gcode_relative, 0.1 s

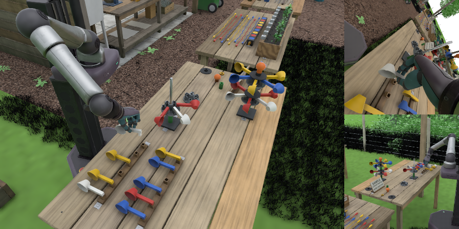R 373 -301 120, 20 -3 -98, 15 99 0, 7, tips 14 35 124, 24 56 126, 6 58 124, -10 40 59, -21 40 54. Base. Camera 689 -953 827, -15 73 -66, 97 22 2

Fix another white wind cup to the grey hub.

G91 G1 X4.5 Y22.7 Z7.1 A0.2 B0.3 C3.4 S0.0
